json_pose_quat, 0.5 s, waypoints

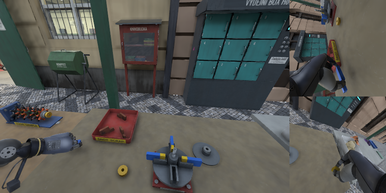R 450 -331 1053, 0 -1 -100, 86 -50 0, 0, tips 15 37 124, 16 58 125, 7 45 63, -10 43 55, -22 42 51. L 355 478 878, 59 35 -73, -51 86 0, 31, tips 17 -15 125, 13 -79 125, 6 -44 65, -10 -41 58, -21 -40 52. Base. Camera 135 32 1342, 82 30 -48, 34 -94 0
{"right": {"position": [0.450, -0.331, 1.053], "rotation": [0.003, 0.867, 0.499, -0.001], "gripper": 0.000, "thumb": [0.015, 0.037, 0.124], "index": [0.016, 0.058, 0.125], "middle": [0.007, 0.045, 0.063], "ring": [-0.010, 0.043, 0.055], "little": [-0.022, 0.042, 0.051]}, "left": {"position": [0.355, 0.478, 0.878], "rotation": [0.353, -0.244, 0.898, 0.098], "gripper": 0.031, "thumb": [0.017, -0.015, 0.125], "index": [0.013, -0.079, 0.125], "middle": [0.006, -0.044, 0.065], "ring": [-0.010, -0.041, 0.058], "little": [-0.021, -0.040, 0.052]}, "base": [0.000, 0.000, 0.000]}

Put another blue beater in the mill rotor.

{"right": {"position": [0.451, -0.331, 1.052], "rotation": [0.003, 0.867, 0.499, 0.002], "thumb": [0.019, 0.064, 0.112], "index": [0.021, 0.034, 0.113], "ring": [-0.011, 0.042, 0.056], "little": [-0.022, 0.042, 0.050]}, "left": {"position": [0.357, 0.356, 0.939], "rotation": [0.179, -0.025, 0.984, 0.007], "gripper": 0.017, "thumb": [0.018, -0.052, 0.113], "index": [0.019, -0.042, 0.114], "middle": [0.006, -0.044, 0.064], "ring": [-0.010, -0.041, 0.057], "little": [-0.021, -0.041, 0.051]}, "base": [0.000, 0.000, 0.001]}
